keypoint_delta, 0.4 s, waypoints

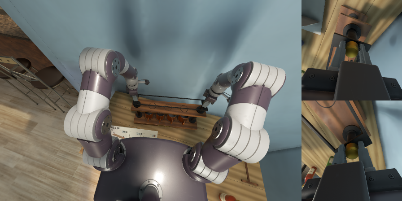R 370 637 386, -1 100 0, 49 0 87, 29. L -106 635 437, 1 100 0, -6 0 100, 29. Base. Camera 959, 0 84 54, 100 0 0

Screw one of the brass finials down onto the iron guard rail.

R500501500490499532512500465 L500501500528499477471500524 B500500500
